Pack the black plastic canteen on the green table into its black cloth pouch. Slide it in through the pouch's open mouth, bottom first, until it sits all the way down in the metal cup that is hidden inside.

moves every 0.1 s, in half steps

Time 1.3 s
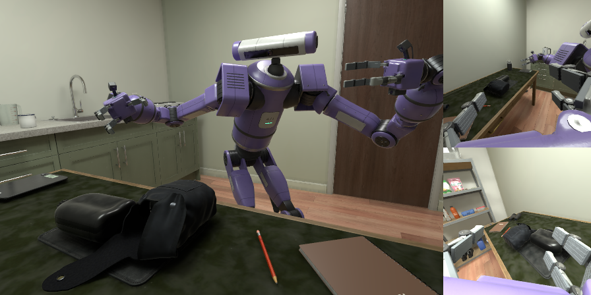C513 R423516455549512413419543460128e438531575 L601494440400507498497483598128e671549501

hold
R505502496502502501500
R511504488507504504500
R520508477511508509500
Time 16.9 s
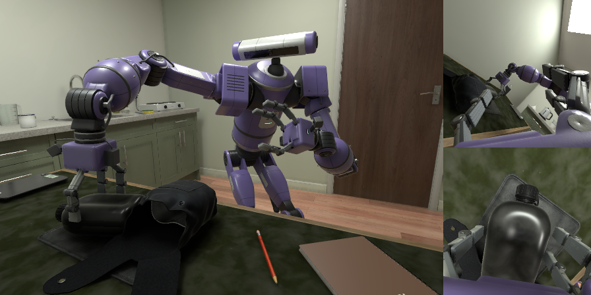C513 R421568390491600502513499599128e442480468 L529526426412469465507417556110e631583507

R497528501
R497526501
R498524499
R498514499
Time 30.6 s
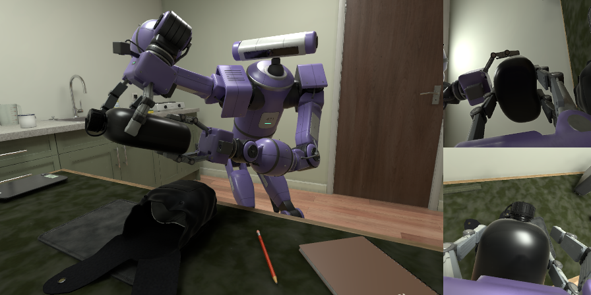C513 R447518380455582466439500579121e436478475 L469525397424468443474595481075e580566483

L499498502
hold
hold
R494496494 L507506504
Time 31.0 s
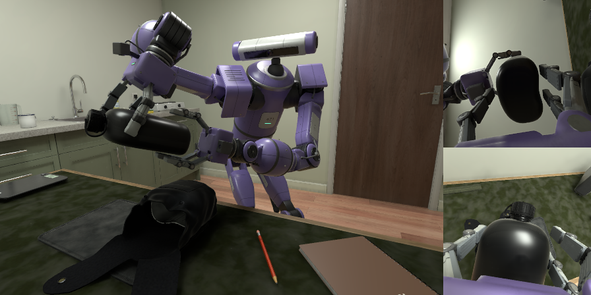C513 R447518379455582465439500579121e436478475 L469525397424467444473594481100e580566483

R483492486 L518510513
R473492471500498500500 L530516524502500497460
R470492455499494502500 L537522533504504493460e548530516
R477498439498488503500 L533528535509512484460e564514497
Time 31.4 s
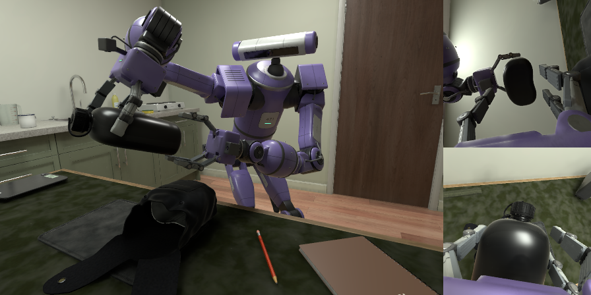C513 R442517375455582465438500578121e439475473 L474528401423469444475595482100e587571486

R494510423496482502500 L518530533515520474460e570488471
R505518411495476501500 L504530533519524467460e570462450
R510522406495472501500 L503532532520526465466e571442437
R510522406494472503500 L503532532518526464500e568426430
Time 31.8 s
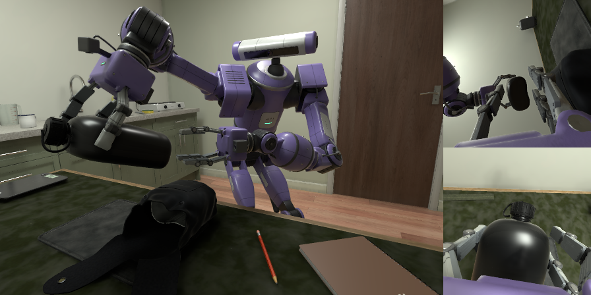C513 R441521355461581456425500567121e449469464 L478535409411496456496600498057e601565478

R511522407495474504500 L504532533519526463500e559414430
R513524408495474504500 L505532531521526464500e546408436
R513532413494474503500 L505532531521526464500e529408445
R511546428494476503500 L505532531519526463500e512416454
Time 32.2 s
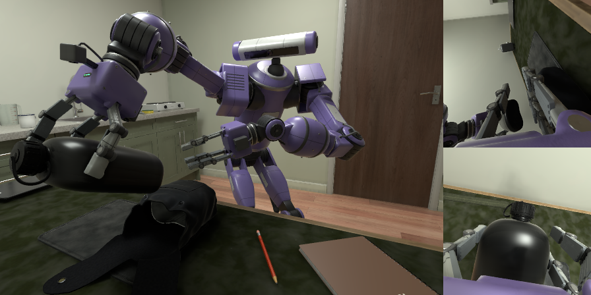C513 R443526337467579448415500553121e464472452 L479542415407522472520597509035e611548465

R508560449495482501500 L505530531519526463500
R508568470495488501500 L505534528520526465500
R508572486496492502500 L503540523520526465500
R508572498497494501500 L499548513517524466500
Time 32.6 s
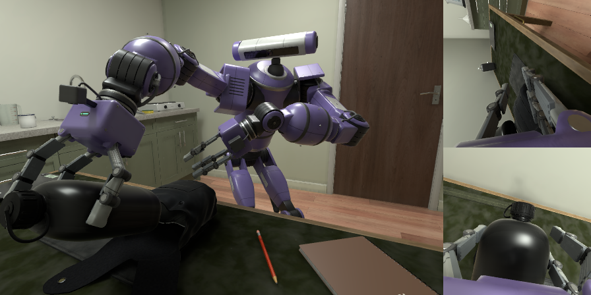C513 R445539327473576442409500542121e469481446 L480550422413549495548586516035e608534458

R505566503497494501500 L497554501516522468500
R505552507 L495558493514518471500
R506536513e488504505 L495556488511514476500
R508524518e482498511 L495546485510512483500
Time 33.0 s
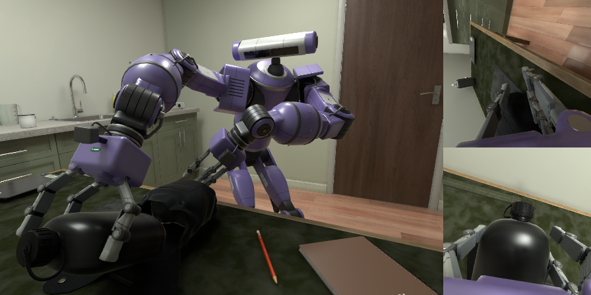C513 R447554328474575440408500539121e467483446 L479563421429568516570569516035e594528457

R510518519 L495530485506508490500
R507514516 L493520484501502494500
L493508480499500497500
R501500503 L495506485
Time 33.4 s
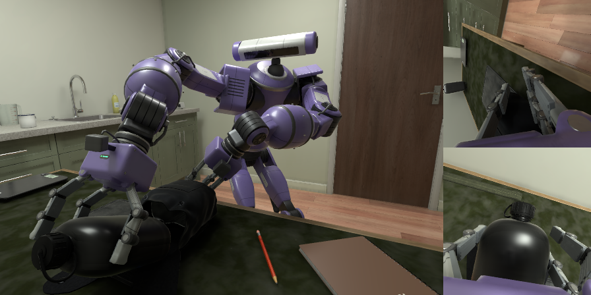C513 R448556331474575439408500539121e465482448 L478568418433571522574565515035e584526458

R502500501
L499500497
hold
hold
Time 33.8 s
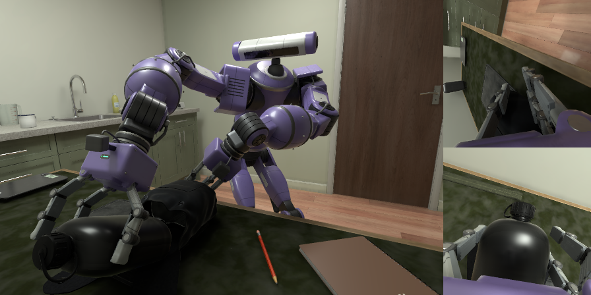C513 R448556331474575440408500539121e465482448 L477569417433571521574565516035e583526458

R503502511
R509504521503500499500
R510506527505500499500
R512508528509500496500
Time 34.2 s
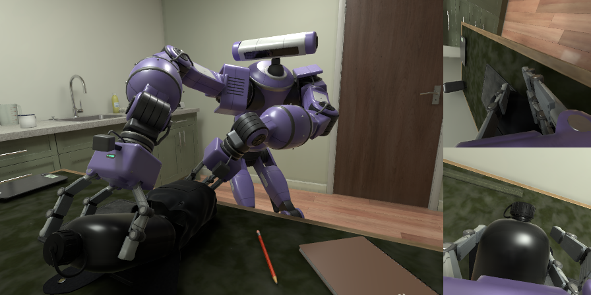C513 R449557335474577441408499539121e463480450 L477569417433571521574565516034e583526458

R510512527510500494500
R509516524513498494500
R509518524518498492500
R510520522518500492500
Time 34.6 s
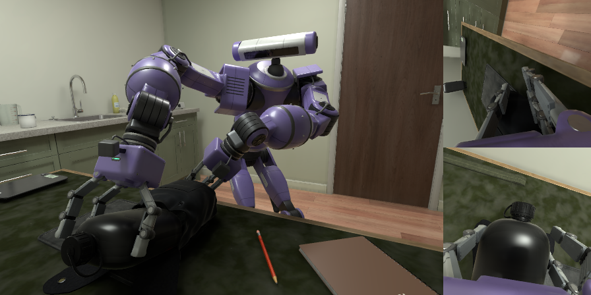C513 R451560340478582447408500539121e461480451 L477569417433571521574565516034e583526458

R510518522518500492500
R511514525518500492500
R510510527517500494500
R513510526517500494500
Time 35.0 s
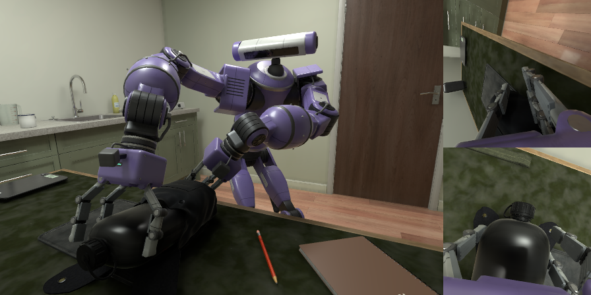C513 R454564346483590461408500539121e462481450 L477569417433571521574565516034e583526458

R511508525515500495500
R509506521512500495500
R504502514
R501500505
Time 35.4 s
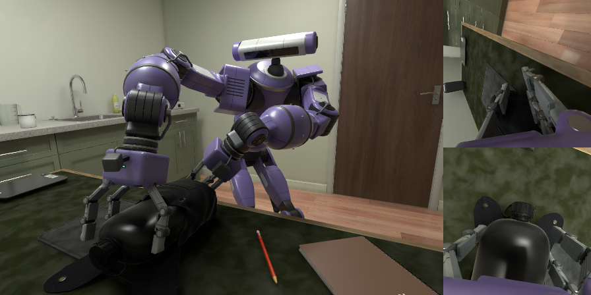C513 R456566350486594468408500539121e462481450 L477569417433571521574565516034e583526458

hold
hold
R503496506
R505494512
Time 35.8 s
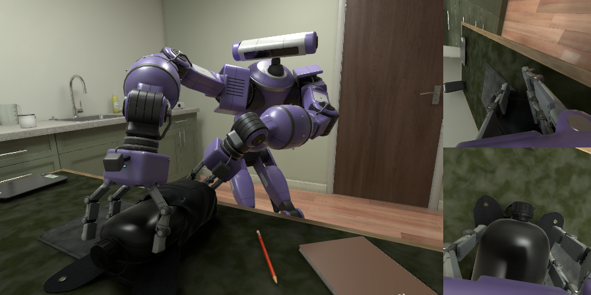C513 R456566351486594468408500539121e462481450 L477569417433571521574565516034e583526458

R505494515
R505496515500500500500
R506498513
R506498513
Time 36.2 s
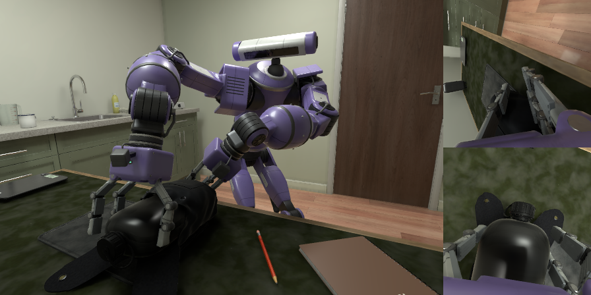C513 R457565354486594468408500539121e459479453 L477569417433571521574565516034e583526458

R505498515
R504498514
R505500515
R506500513
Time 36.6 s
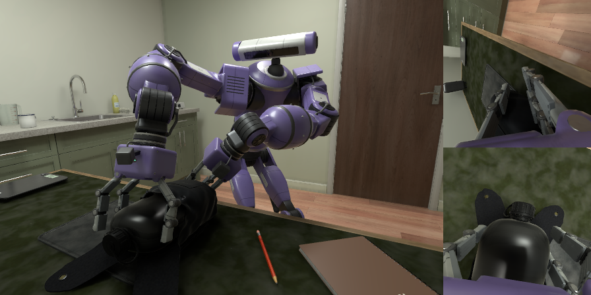C513 R458565356486594468408500539121e456477455 L477569417433571521574565516034e583526458

hold
R501500503
hold
hold
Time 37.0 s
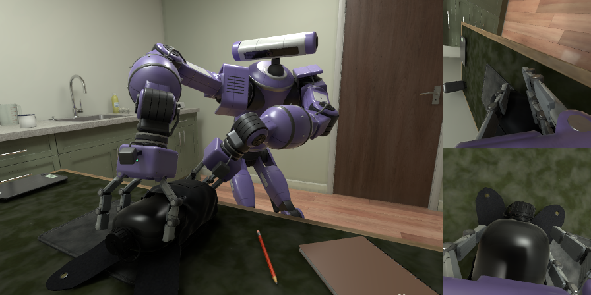C513 R459565357486594468408500539121e456477455 L477569417433571521574565516034e583526458

R503498506
R506498510
R505500512
R505500512
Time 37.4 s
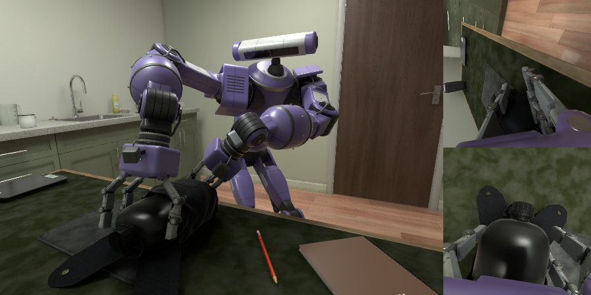C513 R460565359486594468408499538121e455477456 L477569417433571521574565516034e583526458

R504500514
R505500512
R505498507
hold
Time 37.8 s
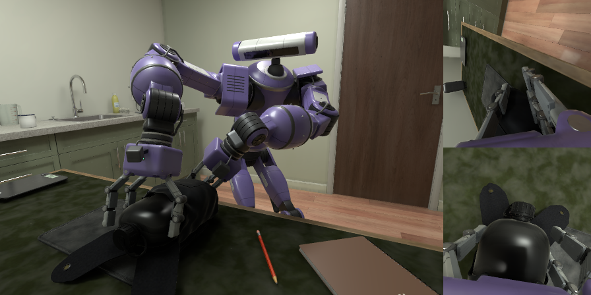C513 R460566361486594468408500538121e453476458 L477569417433571521574565515034e583526458

hold
hold
R501504503504502498500
R501508503506502497500
R502510504509500496500
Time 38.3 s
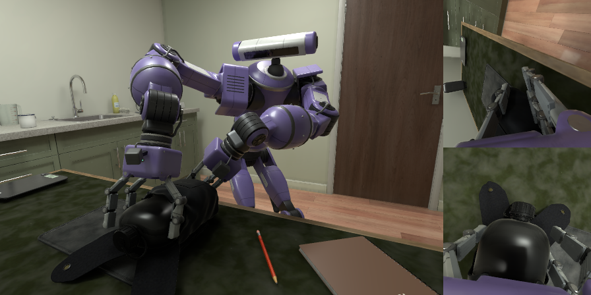C513 R460567361487594470408500539121e454477457 L477569417433571521574565516034e583526458

R502510504506500497510
hold
hold
hold
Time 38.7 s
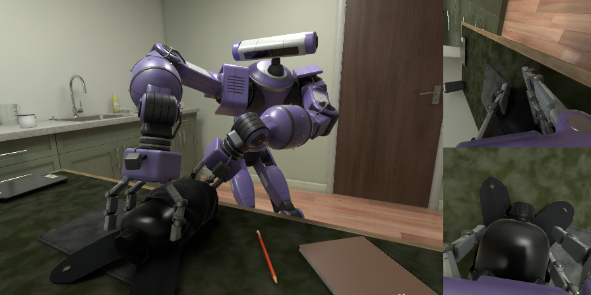C513 R461568362488595472408500538128e455477456 L477569417433571521574565516034e583526458

hold
hold
R498500499
R496492491
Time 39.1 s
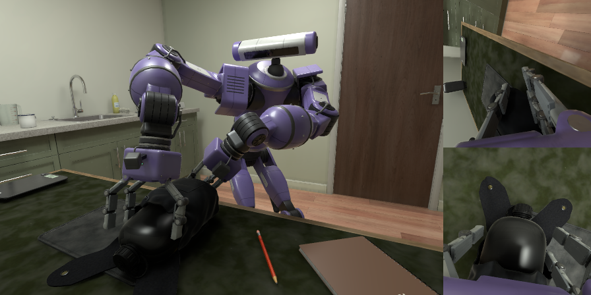C513 R461568362488595472408500539128e455477456 L477569417433571521574565516035e583526458

R492482482497500501500
R490478469495500501500
R485476457494500503460
R483480442493500505460 L500500500
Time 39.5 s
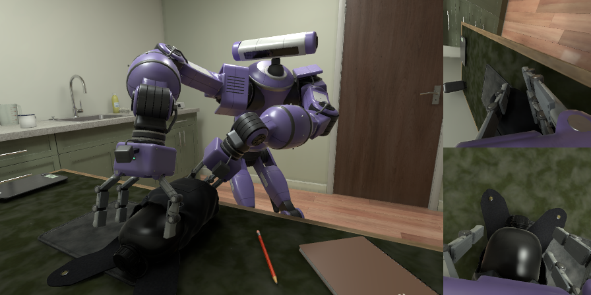C513 R458563355487594469408500539128e458478453 L477569417433571521574565516035e583526458

R482482430490500506460
R484486427491500504500
R485490429491500504460
R490496446491500504460
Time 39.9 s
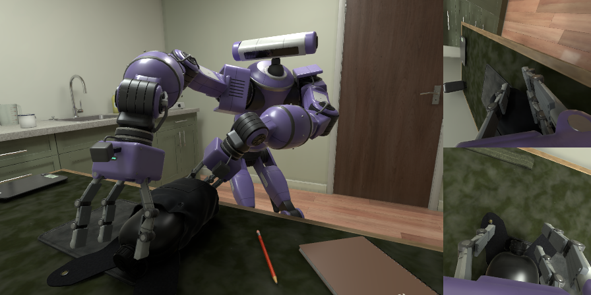C513 R454560340485592464408500539084e471485444 L477569417433571521574565516035e583526458

R494498462494500503460
R495498481496500502460
R497500494497500501460
hold
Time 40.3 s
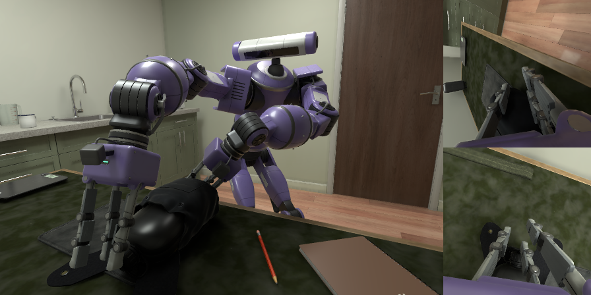C513 R454560335484591461408500539020e476491441 L477569417433571521574565516035e583526458

hold
hold
R502500504502496501540
R501500510506490501540
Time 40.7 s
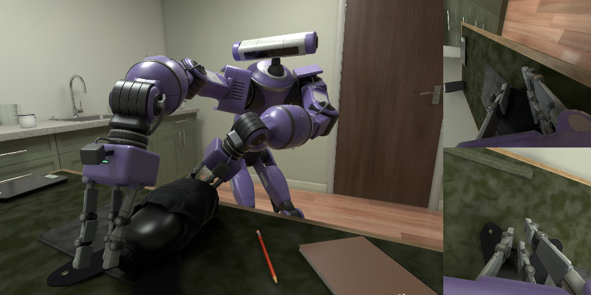C513 R454560335484591461408500538016e476490441 L477569417433571521574565516035e583526458

R500502516508486502540
R501504522511480504540
R501504526514476503535
R500504528515476502500
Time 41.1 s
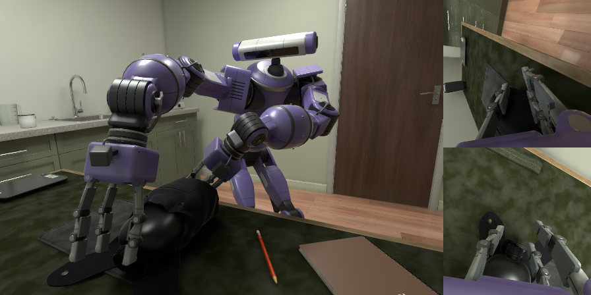C513 R454561340487593467403495523067e474489442 L477569417433571521574565516035e583526458

R501508526512478502500
R502514520511482504500
R502518513508486502500
R502524508506490501500
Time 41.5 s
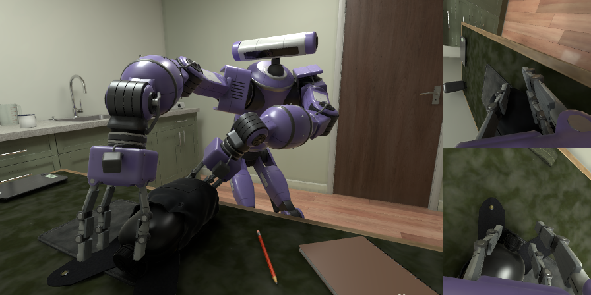C513 R454563344489596473401491509066e473489443 L477569417433571521574565516035e583526458

R502528508504494500500
R503528506504496500500
R502526504504494500500
R502524504
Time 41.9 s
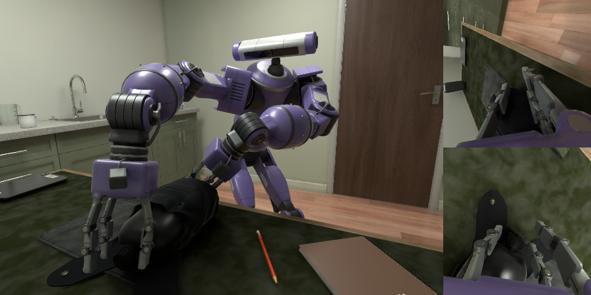C513 R455569345490596476401491504066e474493442 L477569417433571521574565516035e583526458

R501514503500498500500
R499504502
hold
hold
